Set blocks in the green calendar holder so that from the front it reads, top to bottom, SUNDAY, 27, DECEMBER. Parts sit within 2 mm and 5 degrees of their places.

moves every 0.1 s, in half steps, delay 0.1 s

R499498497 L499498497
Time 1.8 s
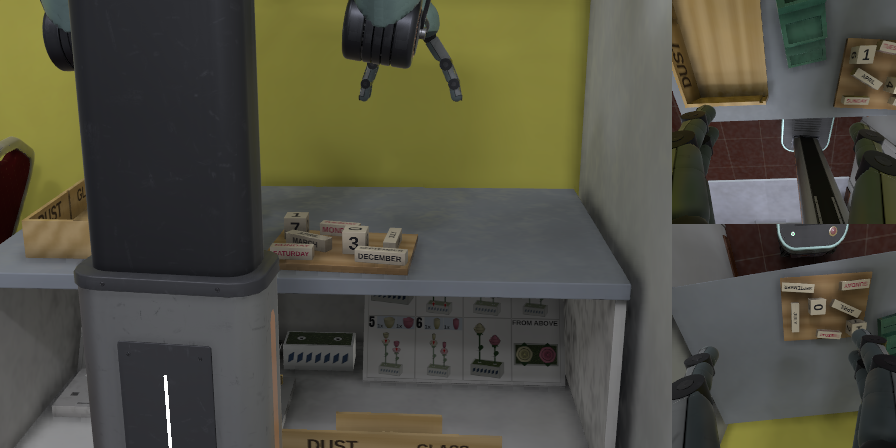C517 R531561628500600500402500519126t500425646i512574647m488574647e515528554 L431562643500600500598500481126t500575645i512426647m488426647e417530569

B500500498
B500501492
L501498498 B499503483
B499505473
B499506465
B498507458
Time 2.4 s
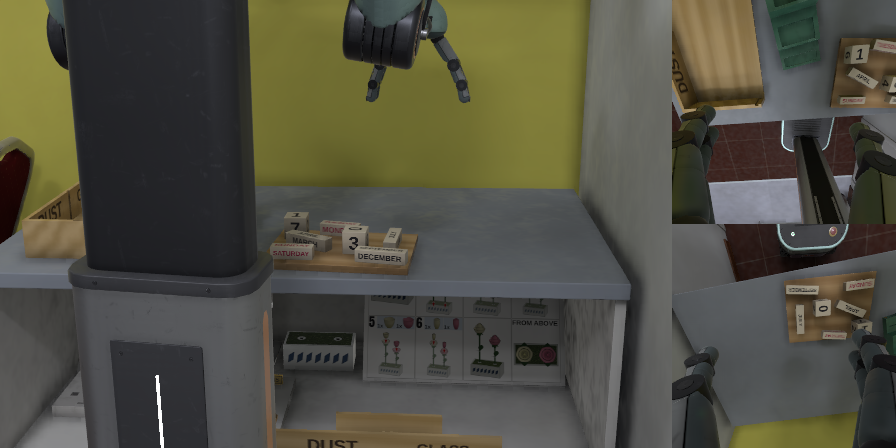C517 R534561625500600500403500523126t500425646i512574647m488574647e516528552 L435563645500600500597500477126t500575645i512426647m488426647e419530571

B498508450
B498510442
B498510437
B497511432
B497512425
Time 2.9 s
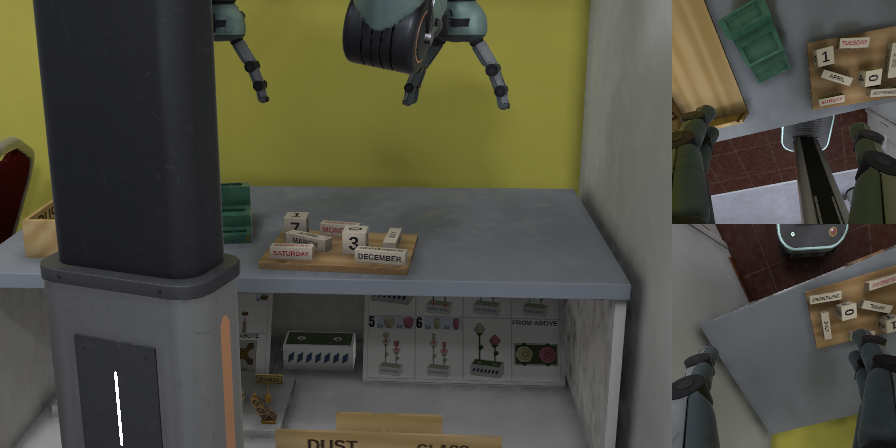C517 R548561609500600500409500541126t500425646i512574647m488574647e516528541 L455562647500600500591500459126t500575645i512426647m488426647e425530579

B498513423
R499498497 B498514419
B497514418
B497514417
B497514417
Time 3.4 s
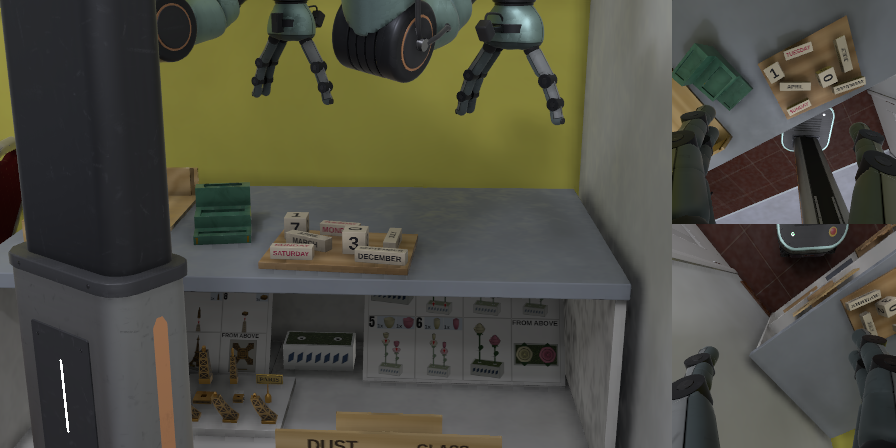C517 R564561580500600500425500566126t500425646i512574647m488574647e514528525 L486563644500600500575500434126t500575645i512426647m488426647e437530587

B498514416
B498513418
B498513419
B497513422
B497513426
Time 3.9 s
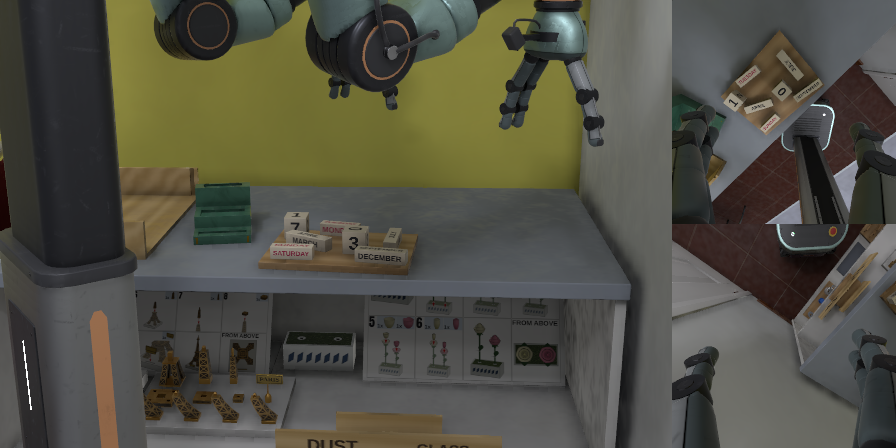C517 R571561548500600500448500585126t500425646i512574647m488574647e506528509 L515563632500600500552500415126t500575645i512426647m488426647e451530592

B497511433
B498510439
B498509444
B498508453
B499506461
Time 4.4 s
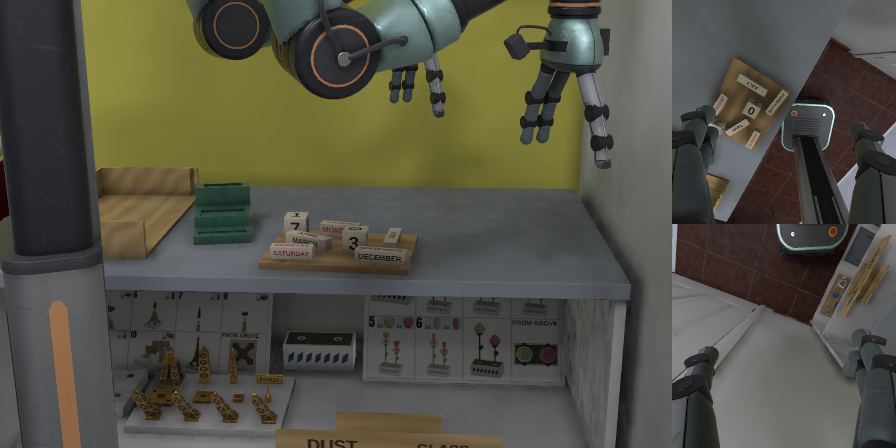C517 R568560521500600500470500595126t500425646i512574647m488574647e496528499 L534562616500600500530500405126t500575645i512426647m488426647e463530593

B499505467
B499504476
B499503485
hold
hold
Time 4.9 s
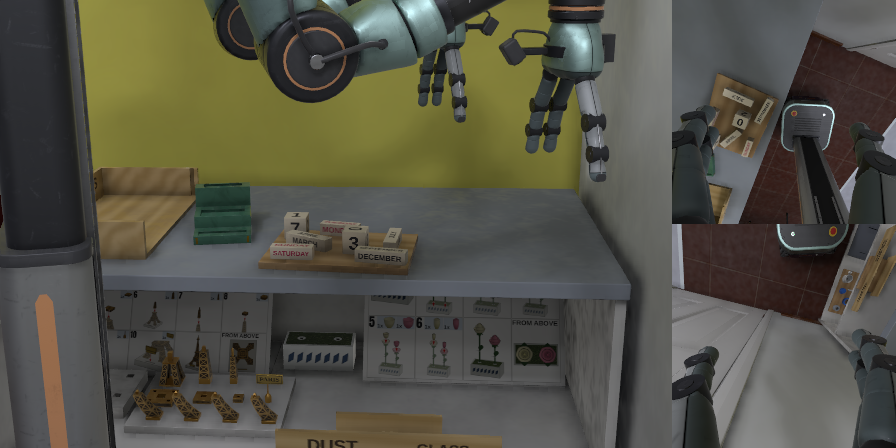C517 R565561509500600500481500598126t500425646i512574647m488574647e491528496 L542562607500600500519500402126t500575645i512426647m488426647e469530592

hold
hold
L493504505500508500500t500496500i500504500m500504500
L487510513500516500500t500488500i500512500m500512500
L475522528502530501500t500488500i500512500m500512500
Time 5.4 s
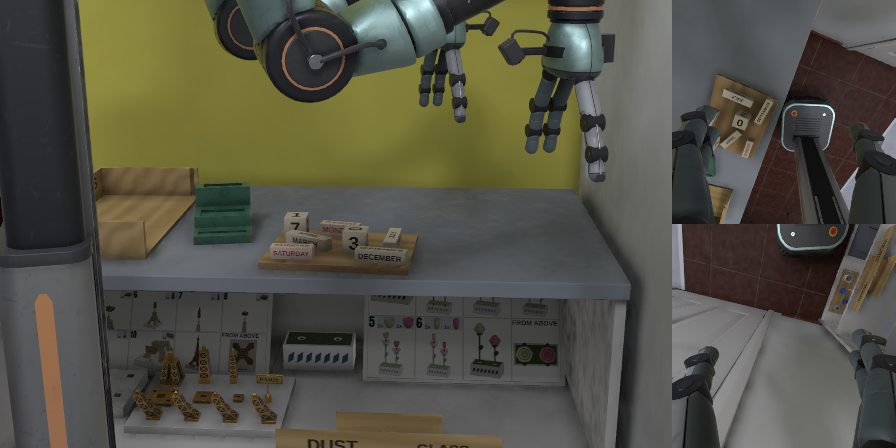C517 R565561509500600500481500598126t500425646i512574647m488574647e491528496 L542563608500600500517500402126t500574646i512427647m488427647e468531592

L462532539503544499500t500490500i500511500m500511500
L448542550501556498500t500493500i500511500m500511500
L438546556500564500500t500494500i500511500m500511500
L433546558500566500500t500495500i500511500m500511500
L428546558500568500500t500494500i500511500m500511500
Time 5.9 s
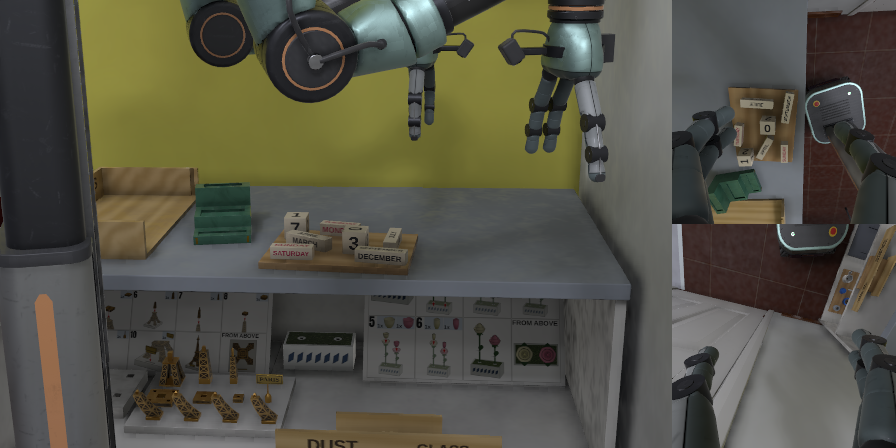C517 R565561509500600500481500598126t500425646i512574647m488574647e491528496 L531572619500600501475501403095t500558646i512446647m488446647e455533604

L424544558499568502500t500493500i500511500m500511500
L422540557499566502500t500492500i500511500m500511500
L423536555500564500500t500491500i500512500m500512500
L419534553500564500500t500491500i500505500m500505500
L419532553500562500500t500491500i500505500m500505500
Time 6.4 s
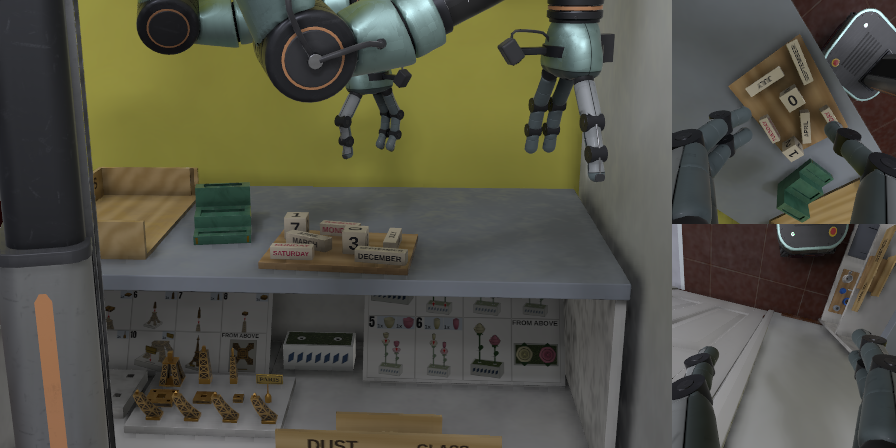C517 R565561509500600500481500598126t500425646i512574647m488574647e491528496 L512584634500600501424500435069t500548646i512462647m488462647e433527625

L418532555498562499500t500491500
L418534555498564499500t500500499i500502500m500502500
L419536553500564500500t500492498i500509498m500509498
L429542547500556500500t500496500i500501500m500501500
L443550538500546500500t500495500
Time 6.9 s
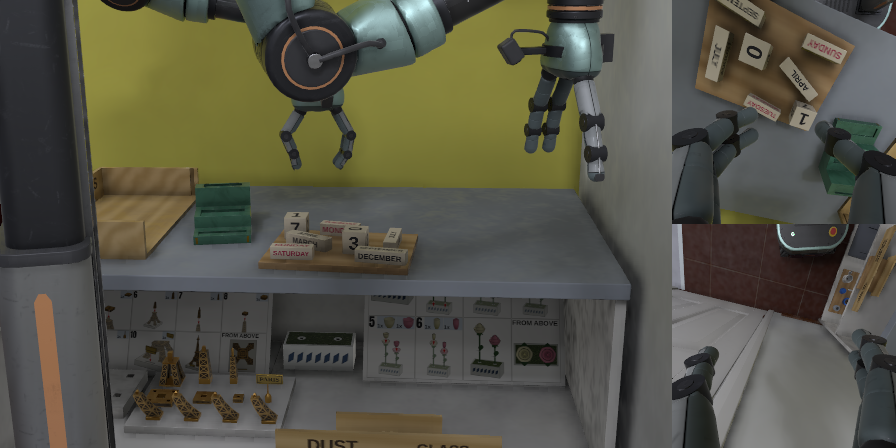C517 R565560509500600500481500598126t500425646i512574647m488574647e491528496 L491593649500600500401500488054t500539645i512468647m488468647e415511643

L463554524500530500500
L482550509500514500500
L495536502
L498522499
L499510497
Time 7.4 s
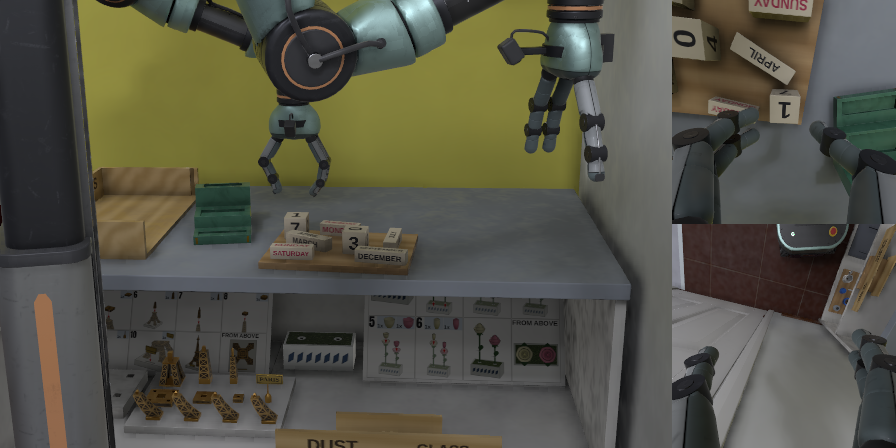C517 R565561509500600500481500598126t500425646i512574647m488574647e491528496 L482606655500600499401500512049t500534645i512468647m488468647e413511641

hold
hold
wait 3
L497496496
L497494496
hold
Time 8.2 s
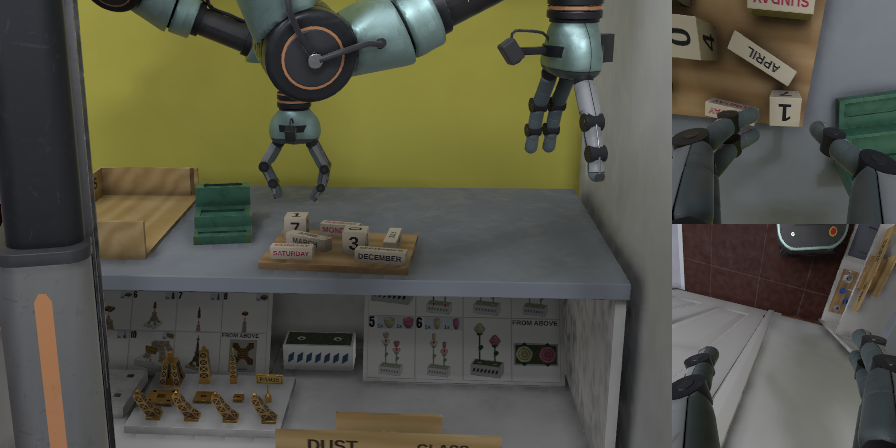C517 R565561509500600500481500598126t500425646i512574647m488574647e491528496 L482608655500600500401500512049t500534645i512468647m488468647e413512640

hold
L499498497
hold
L499502497
L498506499
L498514499
L498524499
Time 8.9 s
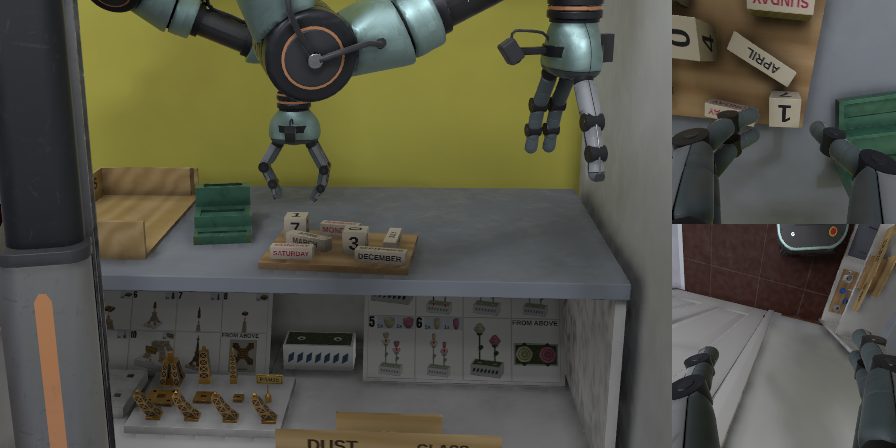C517 R565561509500600500481500598126t500425646i512574647m488574647e491528496 L482608655500600500401500512049t500534645i512468647m488468647e413513640

L497530496502500501500
L497530496
L498528499
L500524500
L499518497
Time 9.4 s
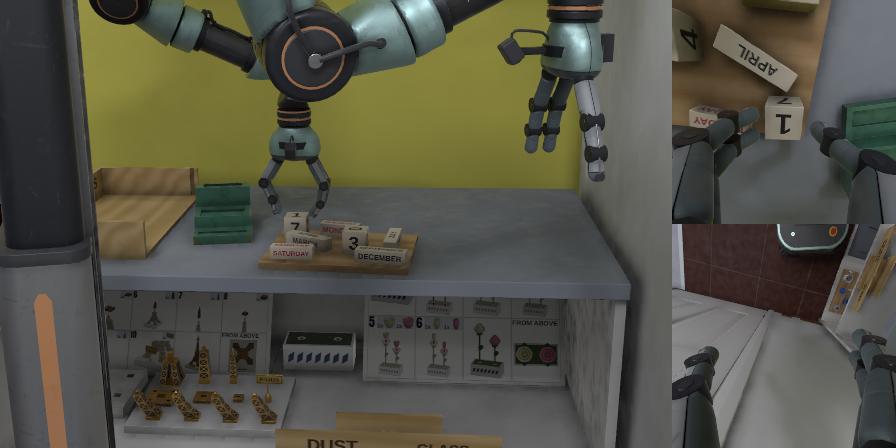C517 R565560509500600500481500598126t500425646i512574647m488574647e491528496 L482616655500600500401500512049t500534645i512468647m488468647e416518635

L499510497
L498504499
hold
hold
hold
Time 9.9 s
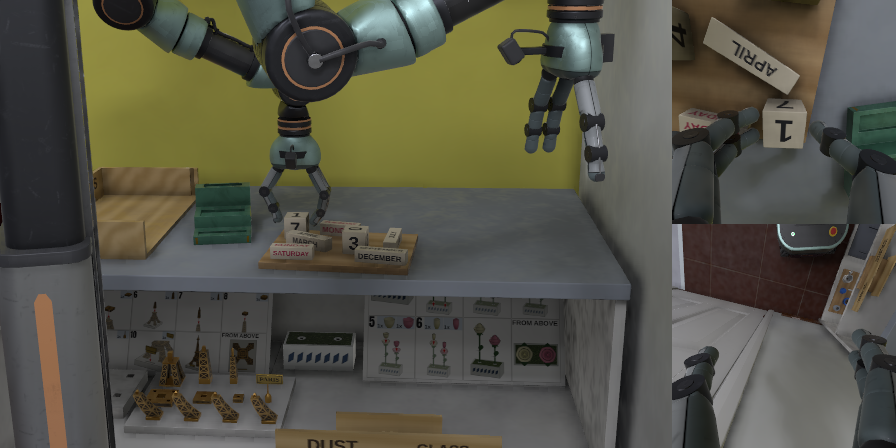C517 R565560509500600500481500598126t500425646i512574647m488574647e491528496 L482619655500600500401500512049t500534645i512468647m488468647e418519633

Lt500495500i500506500m500506500
hold
Lt500495500
Lt500495500i500506500m500506500
Lt500495500i500506500m500506500
Lt500499500i500501500m500501500
Lt500494498i500504498m500504498
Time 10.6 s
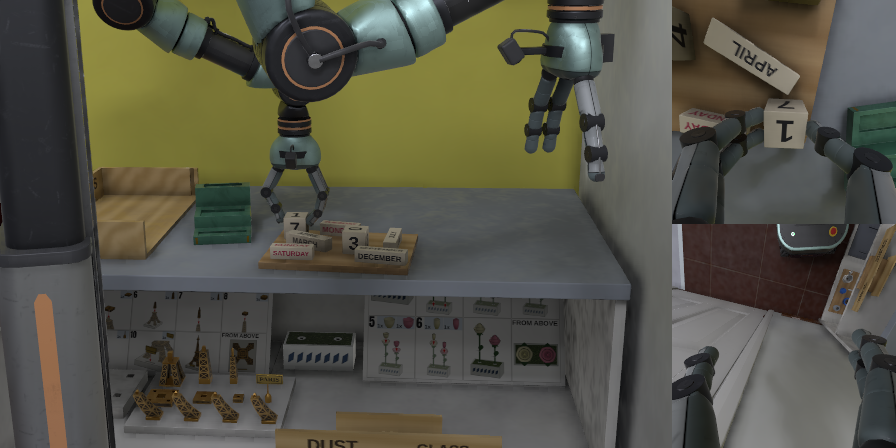C517 R565561509500600500481500598126t500425646i512574647m488574647e491528496 L482619655500600500401500512036t500528645i512475647m488475647e418519633

Lt500489496i500508497m500508497
Lt500485495i500511496m500511496
Lt500486496i500511497m500511497
L499494497
L499486497
L492472503500498500500
L480458508502496501500
L461452516504494500500
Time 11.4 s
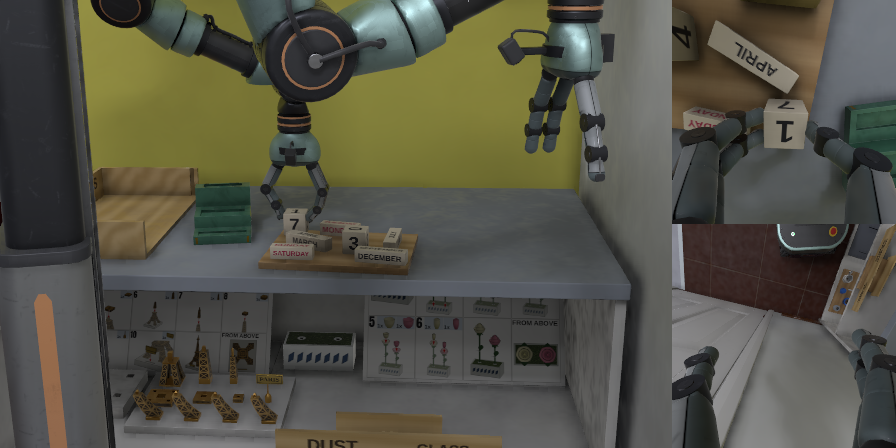C517 R565561509500600500481500598126t500425646i512574647m488574647e491528496 L482617655500600500401500511035t500527645i512475646m488475646e416518634

L440460526504492500500
L427468535504488500500
L422476539504486500500
L423484542504486500500
L426490541504486500500
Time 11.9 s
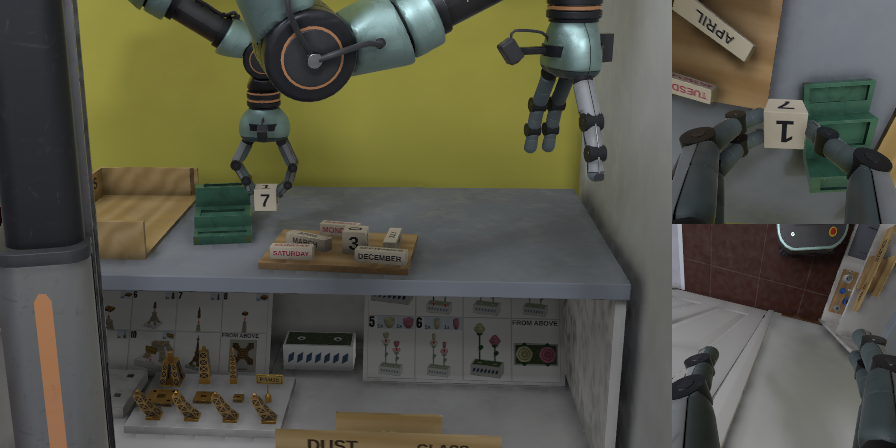C517 R565560509500600500481500598126t500425646i512574647m488574647e491528496 L467608663499600504400499502035t500527645i512475646m488475646e406500648

L439498536504488500500
L451508531503490499500
L469514522503494499500
L487514509
L496510500
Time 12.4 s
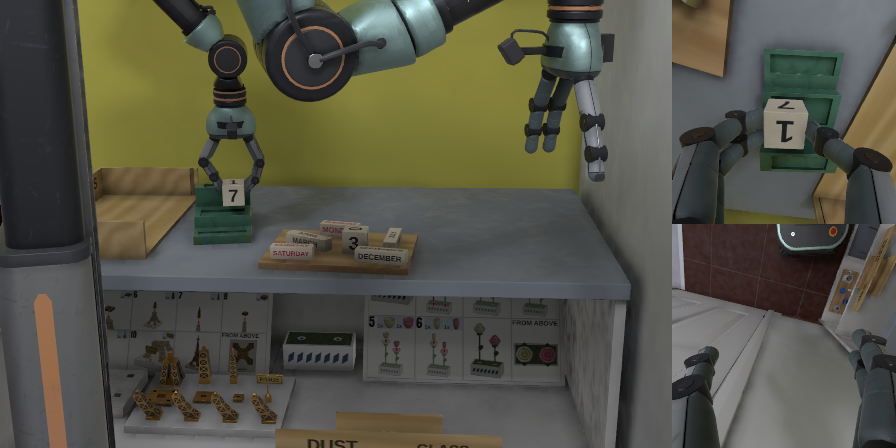C517 R565560509500600500481500598126t500425646i512574647m488574647e491528495 L452609672499600507400500492035t500527645i512475646m488475646e403489654

hold
hold
hold
L498502499
L500506500503500499500
L500508500
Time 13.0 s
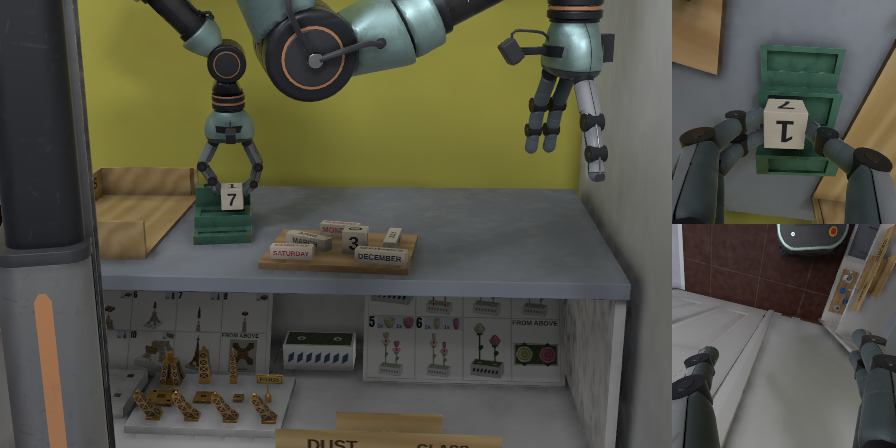C517 R565561509500600500481500598126t500425646i512574647m488574647e491528495 L452610673499600508400499492035t500527645i512475646m488475646e403492652

L498506499
L498504499
L499502497
L498502495
hold
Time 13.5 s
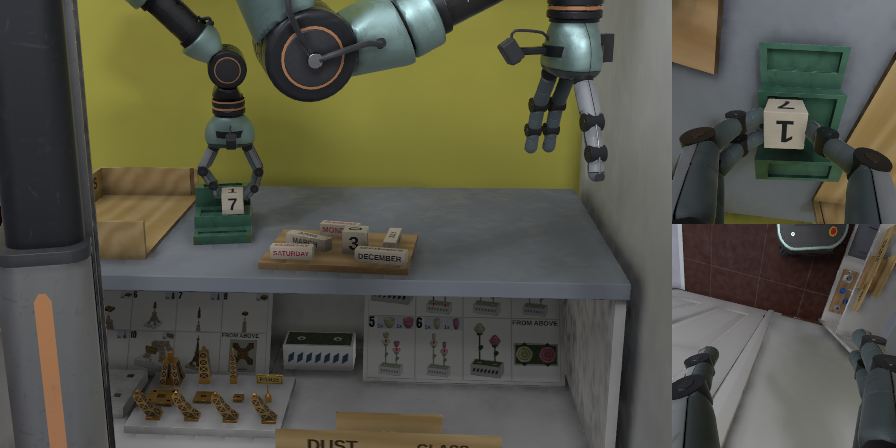C517 R565560509500600500481500598126t500425646i512574647m488574647e491528496 L452613673499600509400500492035t500527645i512475646m488475646e403495650

L498500495
L499500497
L498502499496500500500
L499502502491500500500
L501502503491500500500
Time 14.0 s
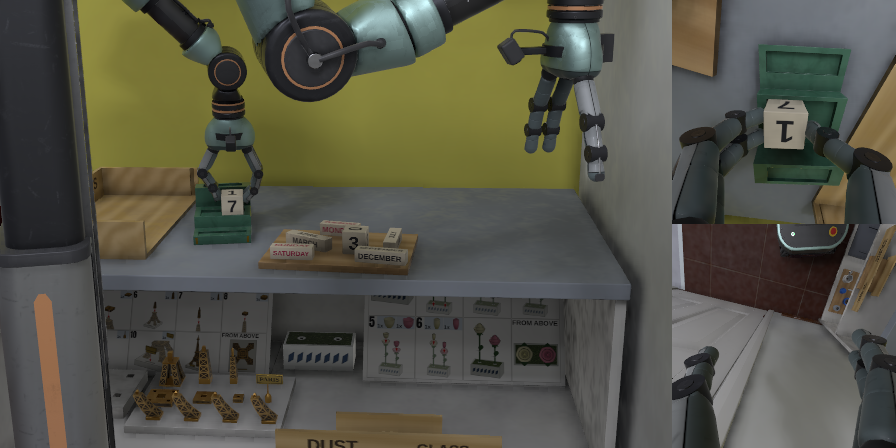C517 R565560509500600500481500598126t500425646i512574647m488574647e491528496 L452614673499600507400500492035t500527645i512475646m488475646e403496649

L501500503491500500500
hold
L498498499498500499500
L498498499
hold
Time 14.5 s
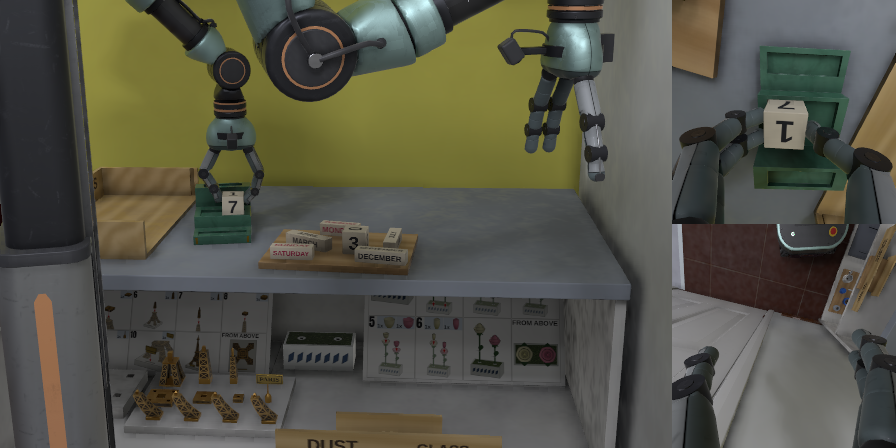C517 R565560509500600500481500598126t500425646i512574647m488574647e491528496 L452614673499600501400499492035t500527645i512475646m488475646e404496650

hold
Lt500489497i500508498m500508498
Lt500496499i500503499m500503499
Lt500501500i500499500m500499500
Lt500502500i500498500m500498500
Lt500503500i500497500m500497500
Lt500504500i500496500m500496500
Lt500505500i500495500m500495500
Lt500503500i500496500m500496500
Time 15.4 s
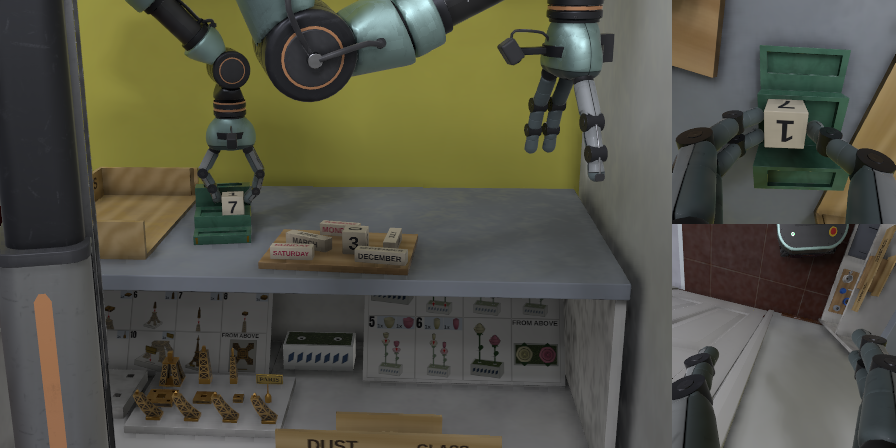C517 R565560509500600500481500598126t500425646i512574647m488574647e491528496 L452614673499600501400499492042t500531645i512472646m488472646e404496650

Li500497500m500497500
hold
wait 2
L499496497
L499488497
L500478496
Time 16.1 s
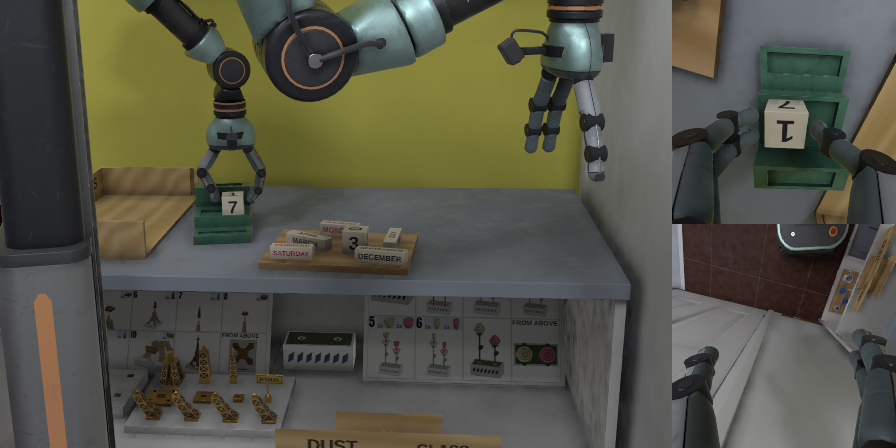C517 R565560509500600500481500598126t500425646i512574647m488574647e491528496 L452614673499600501400499492049t500534645i512468646m488468646e404496650

L505466485497502501500
L516458468496502503500
L537464449495506506500
L557476439494510508500
L575488439495510506500
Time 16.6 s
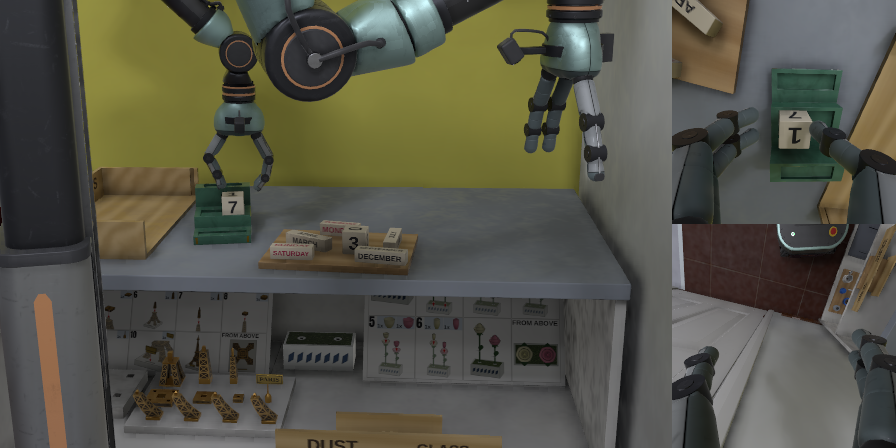C517 R565560509500600500481500598126t500425646i512574647m488574647e491528496 L458606666496600498400496496049t500534645i512468646m488468646e405490655

L581498447496510504500
L583500450496510504500
L583500450494510504500
L584498448494510504500
L582496449494508504500
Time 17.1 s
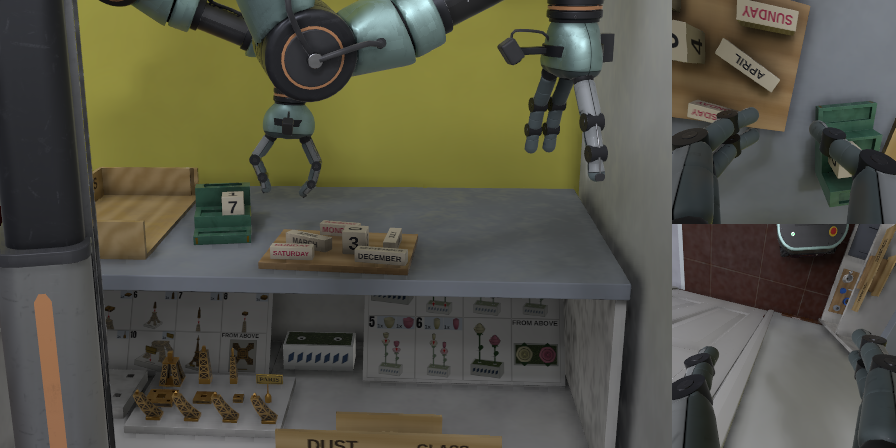C517 R565560509500600500481500598126t500425646i512574647m488574647e491528496 L480606652492599494400492505049t500534645i512468646m488468646e413510642

L582492445492510503500
L577492445492510503500
L574492446492510503500
L571496448493510501500
L557504457493508501500
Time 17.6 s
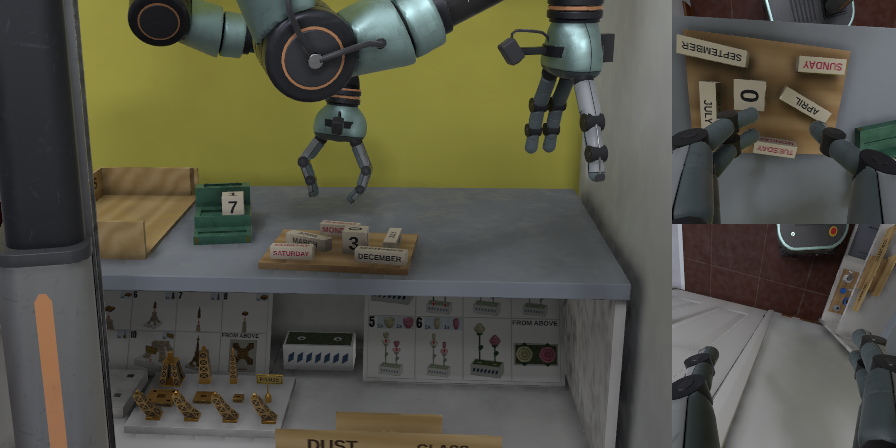C517 R565560509500600500481500598126t500425646i512574647m488574647e491528496 L501604638488598487402490515049t500534645i512468646m488468646e431526628

L539514468495506502500
L521518481
L505516494
L499510497
hold
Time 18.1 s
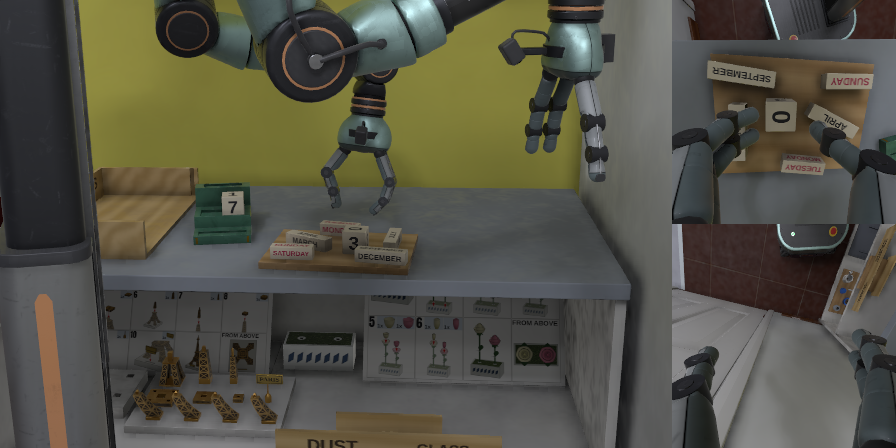C517 R565561509500600500481500598126t500425646i512574647m488574647e491528496 L509608633487598485402489519049t500534645i512468646m488468646e442530621

hold
hold
L498502499
L498510499
L498518499
L498524499
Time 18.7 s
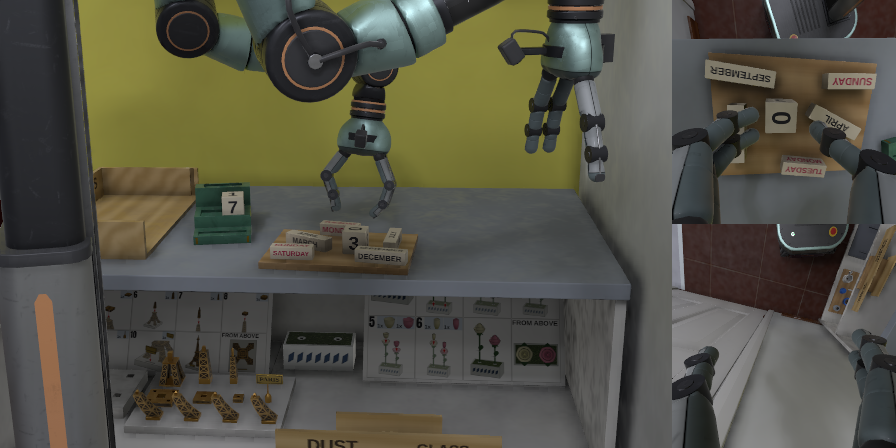C517 R565561509500600500481500598126t500425646i512574647m488574647e491528496 L508610633487598485402490519049t500534645i512468646m488468646e443530620

L496528498
L497530496
L499528497
L498520499501502498500
L498512499
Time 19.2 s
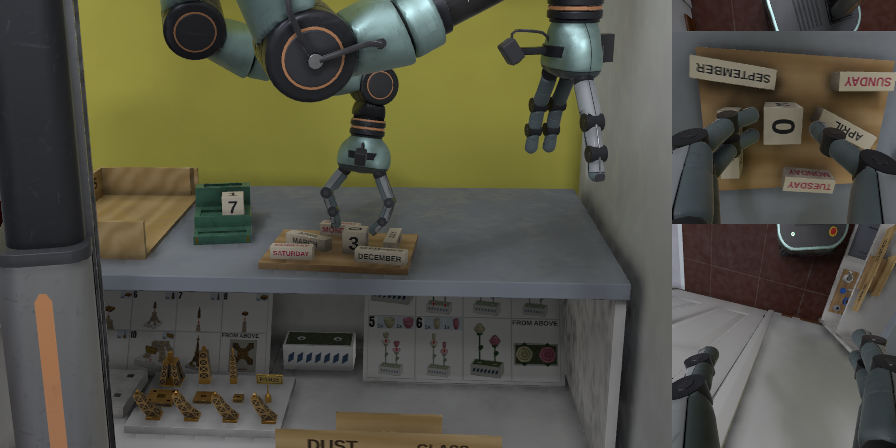C517 R565561509500600500481500598126t500425646i512574647m488574647e491528496 L508617632487598485402490519049t500534645i512468646m488468646e446531618

L498508499
hold
hold
hold
Lt500496500i500505500m500505500
hold
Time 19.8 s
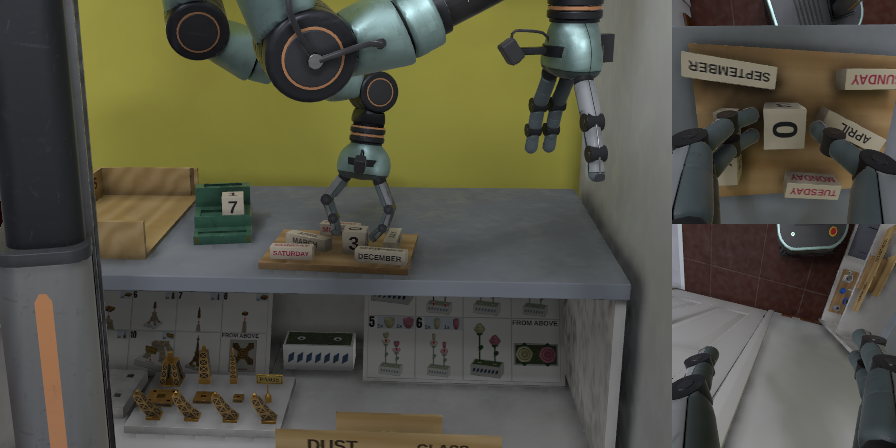C517 R565561509500600500481500598126t500425646i512574647m488574647e491528496 L508620633487598485402490520049t500534645i512468646m488468646e446531618

Lt500496500
Lt500496500i500505500m500505500
Lt500496500i500505500m500505500
Lt500496500
Lt500498500i500501500m500501500
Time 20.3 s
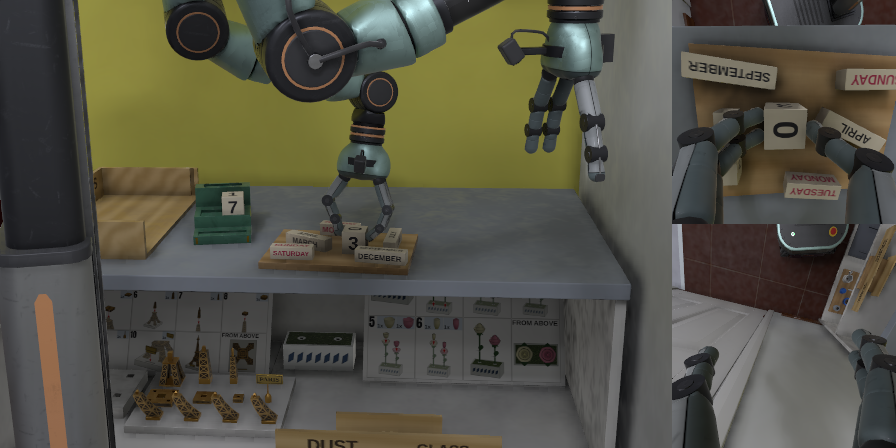C517 R565561509500600500481500598126t500425646i512574647m488574647e491528496 L508620633487598485402490520038t500529645i512474647m488474647e446531618

Lt500492498i500505498m500505498
Lt500487496i500509497m500509497
Lt500486496i500510497m500510497
L498492499t500486496i500511497m500511497
L498482499
L496466498
L494446499
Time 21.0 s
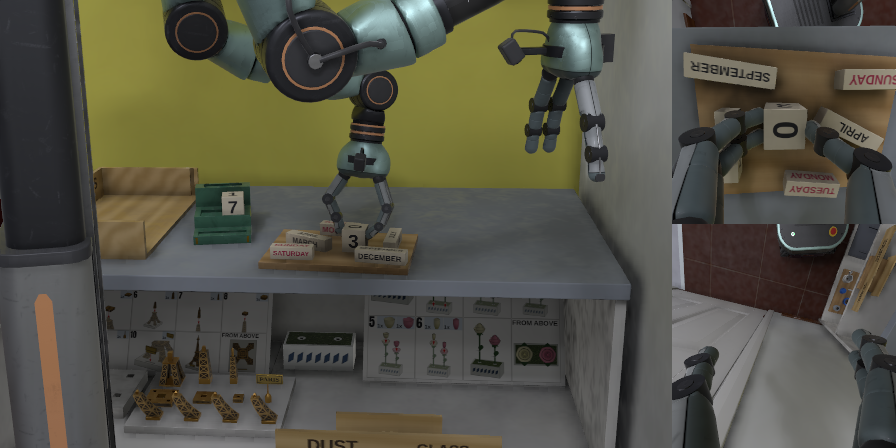C517 R565561509500600500481500598126t500425646i512574647m488574647e491528496 L508618633487598485402490520035t500527645i512475646m488475646e446531618

L483428498502502501500
L471414499504506502500
L453414503505510503500
L438418507504514504500
L425428511506520505500
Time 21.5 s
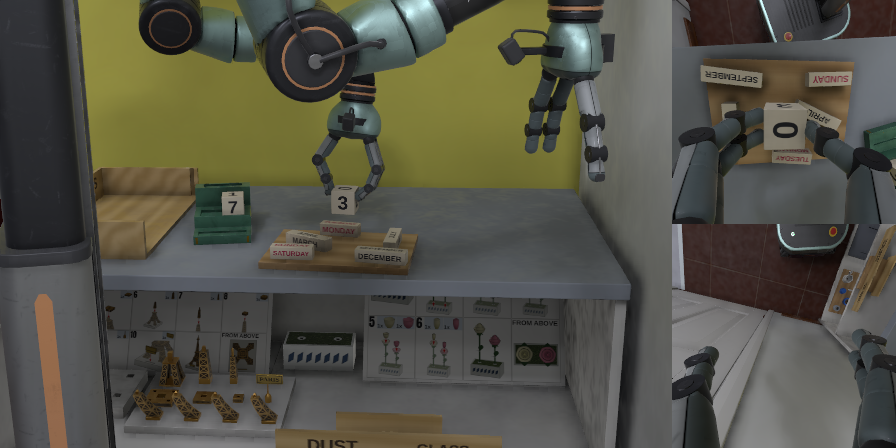C517 R565561509500600500481500598126t500425646i512574647m488574647e491528496 L503600633486598489403489523035t500527645i512475646m488475646e434528624

L414440515508524506500
L410454515506530505500
L402462516505536507500
L401470515503542508500
L398478511497546510500
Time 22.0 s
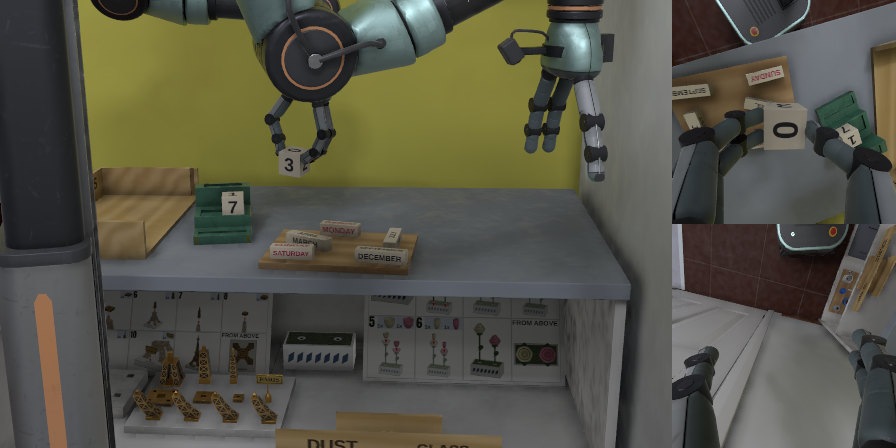C517 R565561509500600500481500598126t500425646i512574647m488574647e491528496 L481585637480598499412483545035t500527645i512475646m488475646e414514639

L399488510492552512500
L399496510487558512500
L401508515484562510500
L404520526480566508500
L425532543480562504500
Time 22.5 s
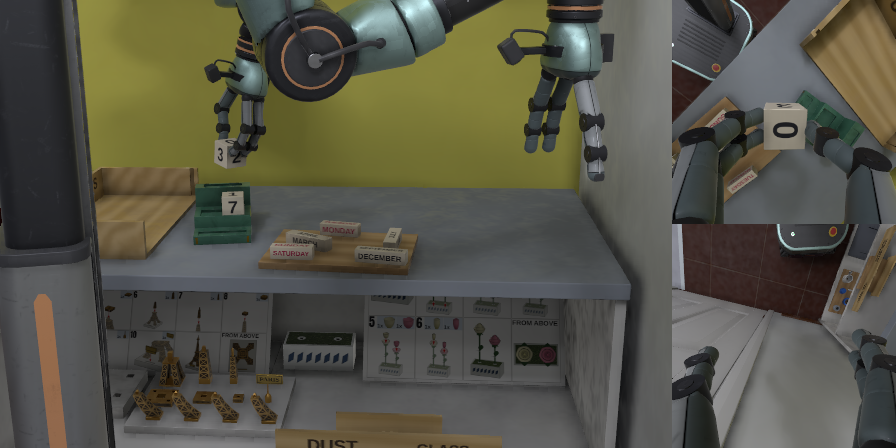C517 R565560509500600500481500598126t500425646i512574647m488574647e491528496 L454584641472596504447482583035t500527645i512475646m488475646e406484659

L447540565485554499500
L468546580494542495500
L485546584503530490500
L493548580510520489500
L496552574511514492500
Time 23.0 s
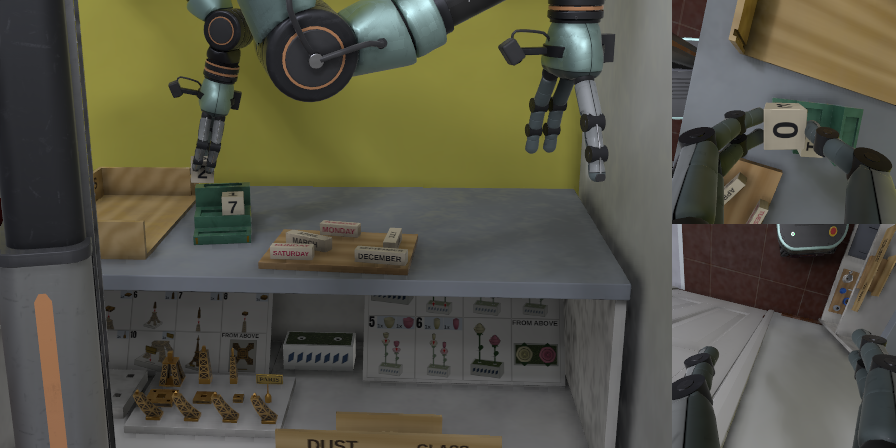C517 R565561509500600500481500598126t500425646i512574647m488574647e491528496 L441595659476597506488490599035t500527645i512475646m488475646e409474664

L495552554510508494500
L497550532
L498540513
L499526502503500499500
L499514497
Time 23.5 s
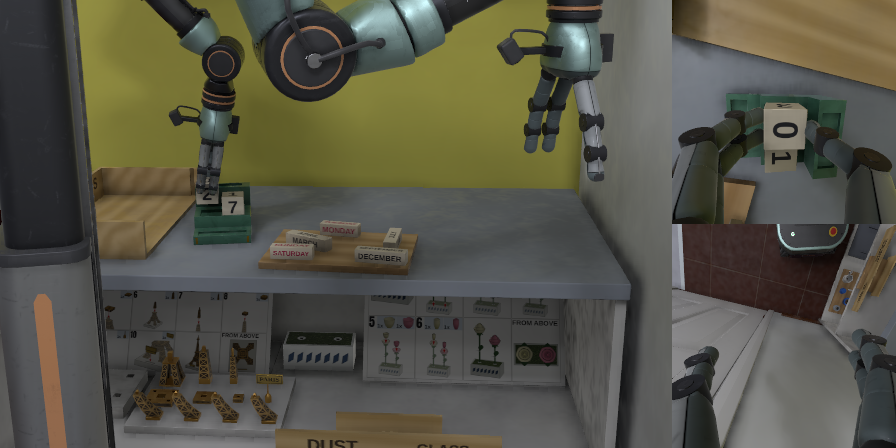C517 R565560509500600500481500598126t500425646i512574647m488574647e492528495 L441608672481597514494485599035t500527645i512475646m488475646e401491652

hold
hold
hold
L504502497503500499500
L508506497
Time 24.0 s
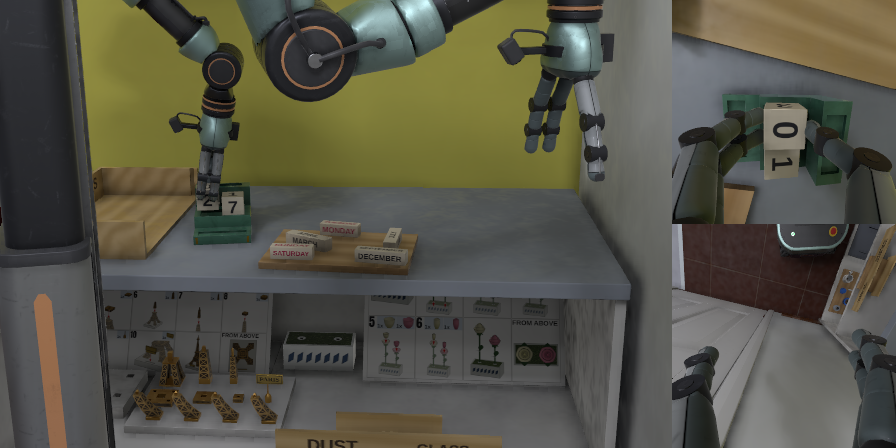C517 R565560509500600500481500598126t500425646i512574647m488574647e491528496 L441610672482597515494484599035t500527645i512475646m488475646e401494649

L508508497
L505506498502500501500
L501504498
hold
L499502497
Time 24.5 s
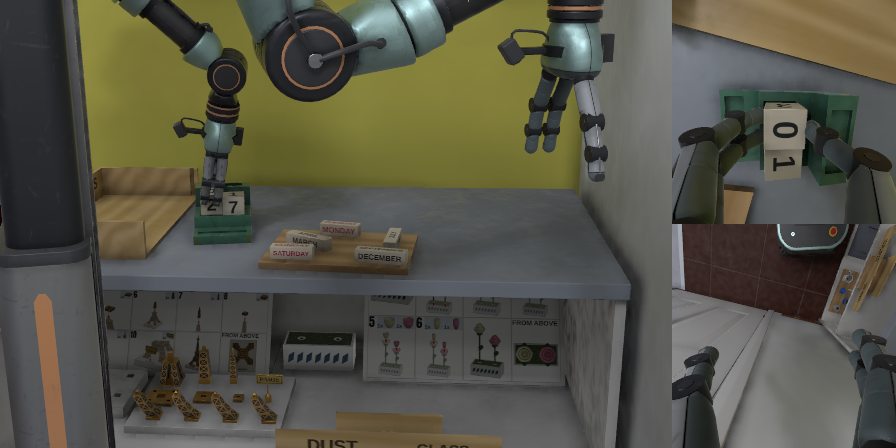C517 R565561509500600500481500598126t500425646i512574647m488574647e491528496 L442613672481597516494483598035t500527645i512475646m488475646e401498647

hold
L498500495
L498500495498500499500
L499500497496500500500
L499500502494500499500
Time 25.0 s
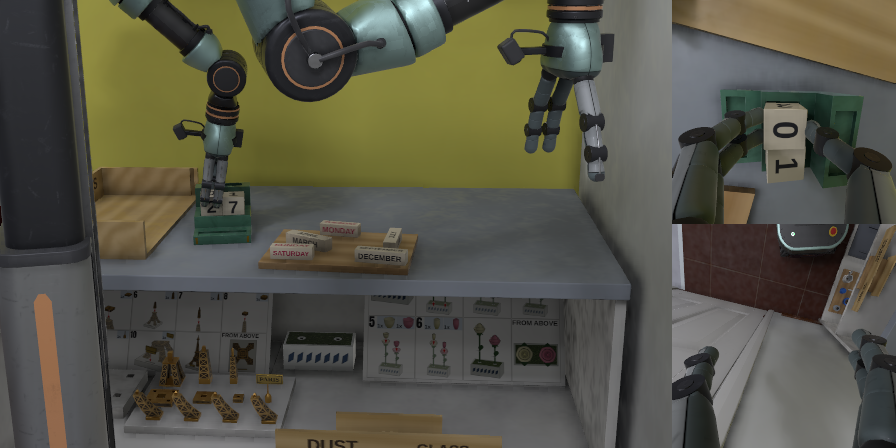C517 R565560509500600500481500598126t500425646i512574647m488574647e491528496 L442613672482597515494484598035t500527645i512475646m488475646e401499646

L496502503492500498500
L496502503490500497500
L496500503494500499500
hold
hold
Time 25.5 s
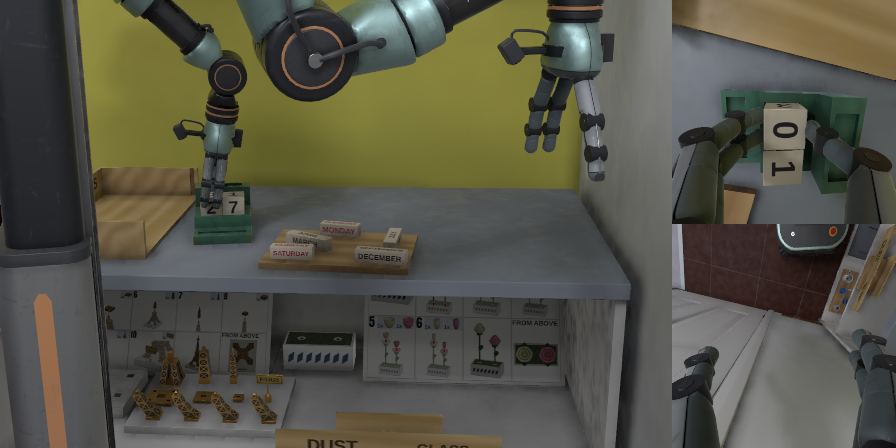C517 R565560509500600500481500598126t500425646i512574647m488574647e491528496 L442614673482598509494490599035t500527645i512475646m488475646e403498647

hold
L499498497t500493498i500505499m500505499
Lt500499500i500501500m500501500
Lt500502500i500498500m500498500
Lt500503500i500497500m500497500
hold
Li500498500m500498500
Li500498500m500498500
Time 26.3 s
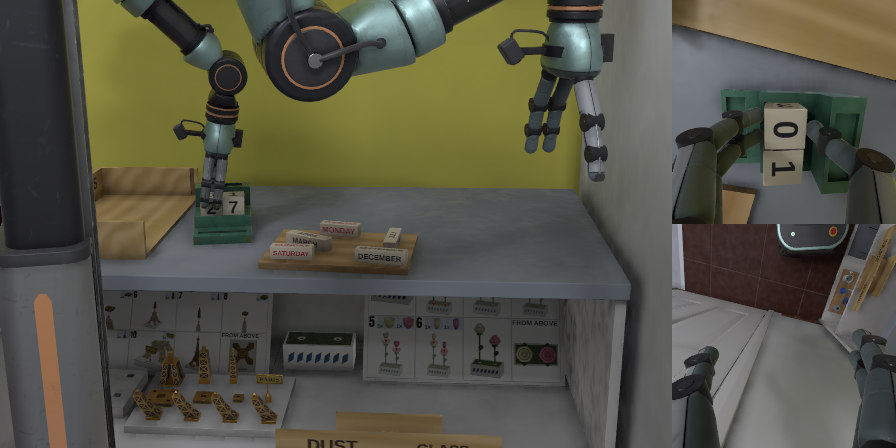C517 R565561509500600500481500598126t500425646i512574647m488574647e491528496 L442614672482598509494490599041t500530645i512472646m488472646e403498647

hold
L498494499
L499488497
L499478497
L498466499
L498464499t500501500
